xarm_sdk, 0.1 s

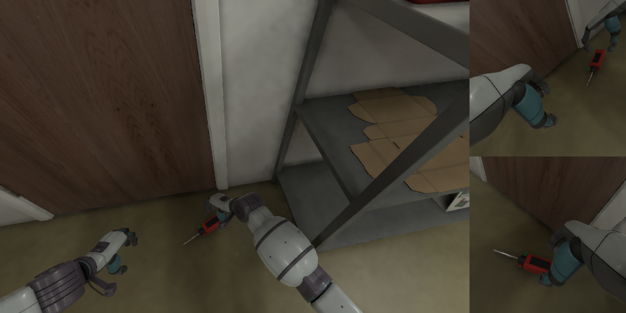R 690 43 88, -13 24 -96, 88 48 0, 68, tips 21 14 153, 30 102 154, 6 103 155. L 541 335 200, 0 1 -100, -99 11 0, 58, tips 21 -19 153, 30 -97 155, 5 -97 155. Base. Head -6 52. Camera 340 -8 940, 62 -6 -78, -10 -99 0
right.set_servo_cartesian([690.5, 42.7, 88.4, -179.8, -15.7, 118.7])
right.set_gripper_position(486)
right.move_thumb(21.4, 13.9, 153.3)
right.move_index(29.7, 102.2, 154.4)
right.move_middle(5.6, 102.5, 154.7)
left.set_servo_cartesian([541.3, 335.3, 200.0, 179.8, 0.4, -96.2])
left.set_gripper_position(414)
left.move_thumb(20.9, -19.0, 153.4)
left.move_index(30.1, -97.3, 154.6)
left.move_middle(5.4, -97.3, 154.7)
base.move(0.0, 0.0, 0.0)
head.move(-5.8, 51.5)

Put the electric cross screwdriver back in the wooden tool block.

right.set_servo_cartesian([693.6, 44.3, 72.9, -179.8, -15.7, 120.2])
right.set_gripper_position(487)
right.move_thumb(21.4, 13.6, 153.3)
right.move_index(29.7, 102.4, 154.4)
right.move_middle(5.6, 102.7, 154.6)
left.set_servo_cartesian([541.4, 335.4, 199.9, 179.8, 0.4, -96.2])
left.move_thumb(21.0, -19.3, 153.4)
left.move_index(30.1, -96.7, 154.7)
left.move_middle(5.5, -96.7, 154.8)
head.move(-5.6, 51.6)
